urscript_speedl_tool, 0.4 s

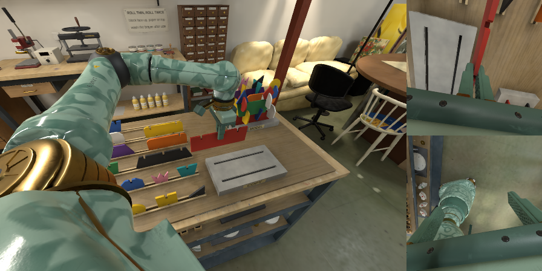R 413 228 -88, 0 100 0, 69 0 -72, 110. L 60 372 432, 0 100 2, -30 -2 95, 6. Base. Head 46 41. Camera 521, 0 66 76, 100 0 0

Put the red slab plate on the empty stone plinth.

speedl(in_tool([0.000, 0.000, 0.000, 0.00, 0.00, 0.00]), a=5) # right
rq_move(0) # right
speedl(in_tool([-0.138, -0.211, 0.017, 0.00, 0.00, 0.00]), a=5) # left
rq_move(255) # left
set_base([0.000, 0.000, 0.000])
set_head([0.00, 0.00])
